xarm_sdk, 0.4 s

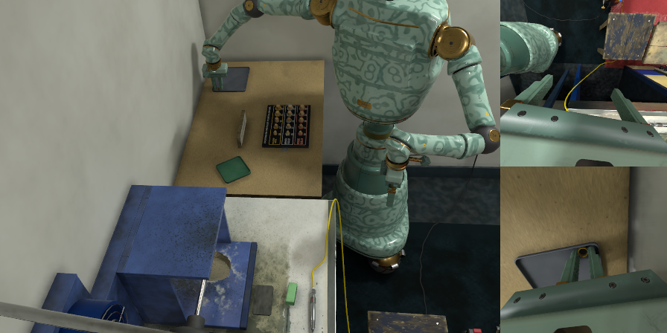R 200 -727 16, -1 0 -100, 55 -83 0, 18. L 414 263 139, 0 0 -100, 93 37 0, 110. Base. Camera 1426 642 1358, -49 -49 -72, -63 77 -10
right.set_servo_cartesian([199.9, -727.1, 16.1, -179.8, 0.3, 33.6])
right.set_gripper_position(138)
left.set_servo_cartesian([414.5, 262.6, 138.9, -179.8, -0.3, 111.5])
left.set_gripper_position(850)
base.move(0.0, 0.0, 0.0)

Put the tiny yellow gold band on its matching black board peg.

right.set_servo_cartesian([199.8, -725.8, 25.2, -179.8, 0.2, 33.6])
right.set_gripper_position(0)
left.set_servo_cartesian([414.4, 262.5, 138.9, -179.8, -0.3, 111.5])
base.move(-0.1, -0.2, 0.0)
